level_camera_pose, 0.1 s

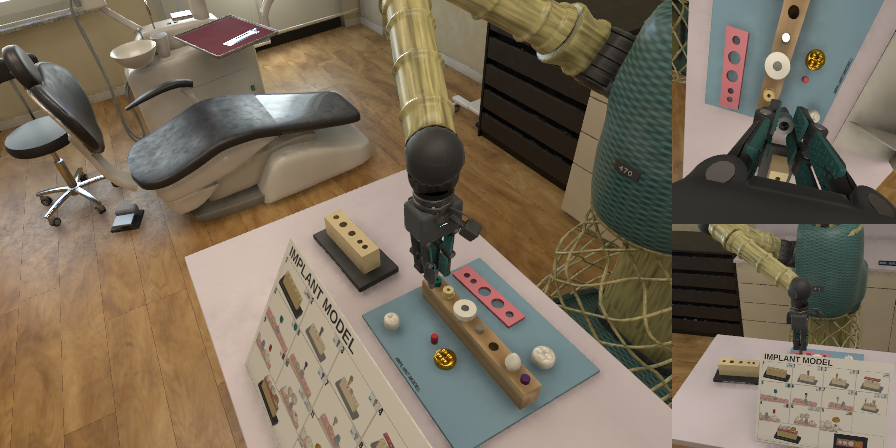R 95 638 584, 0 100 0, -88 0 -47, 19. Base. Camera 794, -8 66 74, 99 12 0
R524660396500600500412500453019 B500500500

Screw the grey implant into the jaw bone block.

R514659409500600501412501453009
